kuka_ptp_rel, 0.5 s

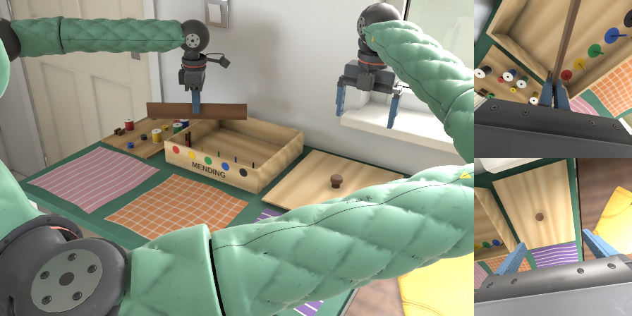R joints 107 49 -93 92 -79 99 -136, 828 -320 233, 0 0 -100, 0 -100 0, 110. L joints 102 40 -97 96 99 -89 -4, 824 168 138, 0 0 -100, -85 -52 0, 5. Torso joints 490. Base. Camera -142 -595 671, 73 47 -50, 54 -84 0

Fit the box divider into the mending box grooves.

R: PTP_REL {A1 0.04, A2 -0.02, A3 0.01, A4 0.02, A5 0.01, A6 0.03, A7 0.05}
L: PTP_REL {A1 -0.40, A2 -5.59, A3 0.85, A4 -0.40, A5 0.25, A6 -0.18, A7 -13.34}
L: GRIP(0.1)
